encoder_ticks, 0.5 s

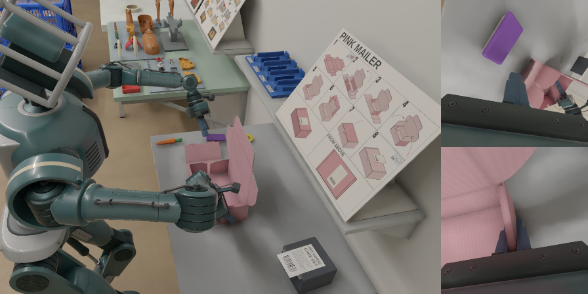R joints 96 23 -127 103 -132 57 -77, 517 -101 23, 54 -2 -84, -2 -100 1, 9. L joints 50 58 -54 78 106 -68 23, 525 301 60, 18 -60 -78, 22 -75 63, 0. Torso joints 378. Base. Camera 215 -849 981, 24 73 -64, 96 -26 6
3136,2310,605,3223,543,2694,1173,9,2617,2706,1429,2936,3254,1274,2305,0,378,0,0,2048

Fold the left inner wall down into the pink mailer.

3123,2301,600,3219,506,2706,1201,0,2584,2650,1398,2926,3251,1354,2306,0,378,0,0,2048
